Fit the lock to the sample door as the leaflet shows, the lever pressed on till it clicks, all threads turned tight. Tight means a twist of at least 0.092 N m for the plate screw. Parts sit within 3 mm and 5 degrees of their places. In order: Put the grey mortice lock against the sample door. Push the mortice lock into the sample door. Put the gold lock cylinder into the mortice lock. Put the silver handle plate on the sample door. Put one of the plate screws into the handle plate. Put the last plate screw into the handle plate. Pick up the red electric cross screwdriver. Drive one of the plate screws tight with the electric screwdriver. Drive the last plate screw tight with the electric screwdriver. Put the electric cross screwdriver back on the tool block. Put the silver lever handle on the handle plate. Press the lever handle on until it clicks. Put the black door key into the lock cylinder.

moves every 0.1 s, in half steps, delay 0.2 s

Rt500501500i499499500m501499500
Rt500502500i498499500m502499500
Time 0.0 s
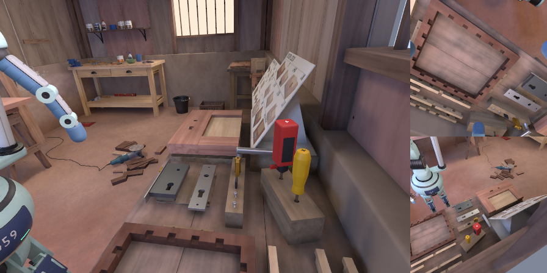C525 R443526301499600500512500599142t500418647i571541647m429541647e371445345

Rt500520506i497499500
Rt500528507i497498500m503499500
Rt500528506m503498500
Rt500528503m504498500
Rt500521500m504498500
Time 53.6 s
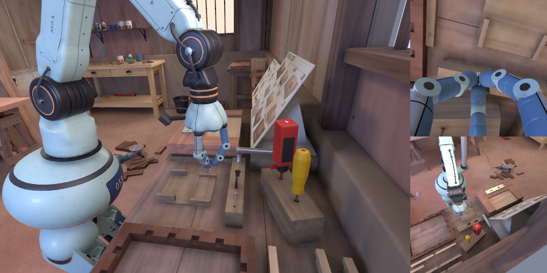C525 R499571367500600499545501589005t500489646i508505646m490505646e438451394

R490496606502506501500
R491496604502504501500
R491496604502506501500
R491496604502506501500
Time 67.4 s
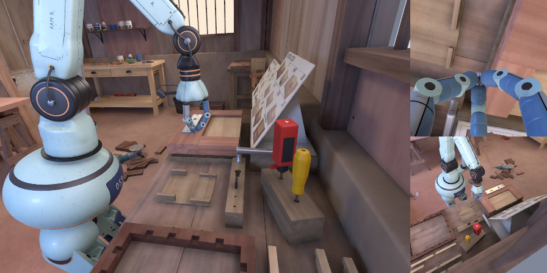C525 R488567414500600499542501591005t500490646i510505646m491505646e425445407

R481494581
R482496572
R485496563
R488496551
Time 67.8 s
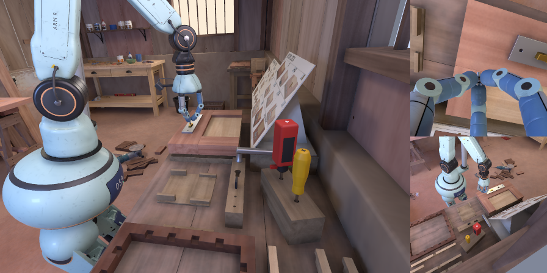C525 R483566433500600499542501591005t500490646i510505646m491505646e423445409

R489498543
R491498533
R496498522502500501500i493497496
R498500510
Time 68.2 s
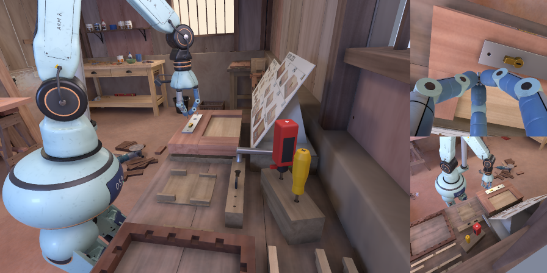C525 R480565443500600499542501591005t500490646i510505646m491505646e424445412

hold
hold
hold
R496514500
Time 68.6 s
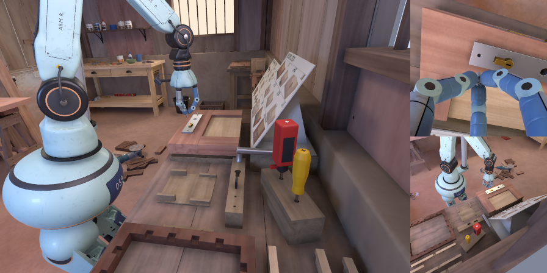C525 R479565447500600500542500591005t500490646i510506646m491505646e424446412

R493530501
R497538501
R500542500
R500538500
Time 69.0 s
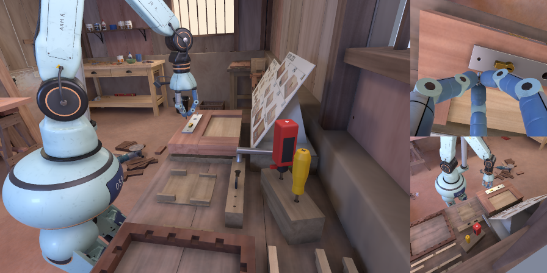C525 R479568448499600500542500591005t500490646i509506646m491505646e426446413

R500530500
R500522500
R500516500
R500510500
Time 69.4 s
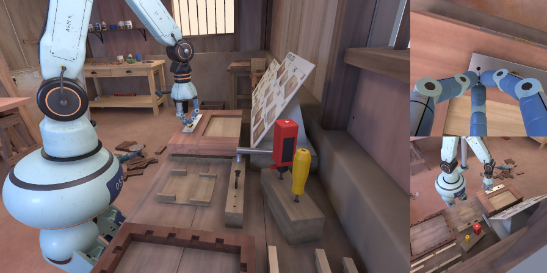C525 R479576448499600500542500591005t500490646i509506646m491505646e431448416

R500506500
R502504501
R502504501
R500506500
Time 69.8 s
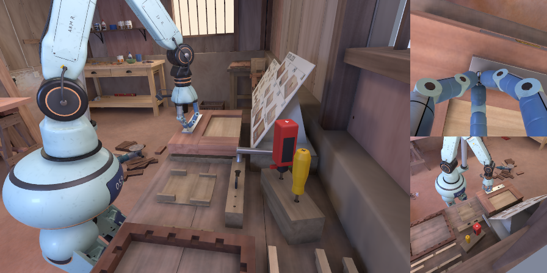C525 R479579448499600500542500591005t500490646i509506646m491505646e433449417

R500506500
R500506500
R501508498
R501508498
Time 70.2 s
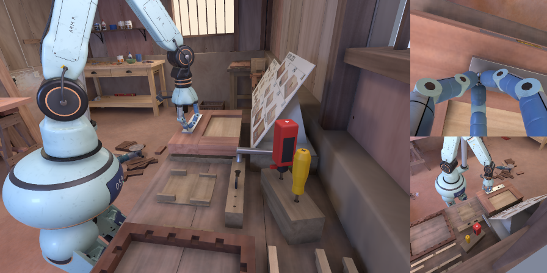C525 R479580448499600500542500591005t500490646i509506646m491505646e434450418

R498506499i495495497
R498504499
R500504500
R500504500
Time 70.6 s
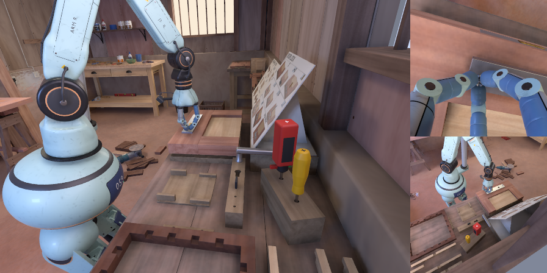C525 R479582448499600500542500591005t500491646i509505646m491505647e435450418

Ri493498497
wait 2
Rt500498500i502501500m498501500
Rt500499499i502500500
Rt500499499i503500500
Rt500499499m498501500
Rt500498500i502501500
